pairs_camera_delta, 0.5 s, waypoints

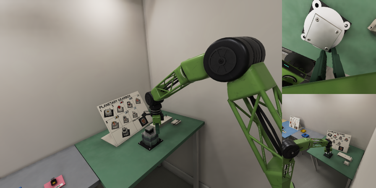R 109 253 867, 12 96 26, 5 -27 96, 15. Camera 548, -11 -96 -26

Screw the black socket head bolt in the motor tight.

position x=-5 y=+0 z=+3 rotation rx=-2.1 ry=-14.4 rz=-3.8 grip=-2
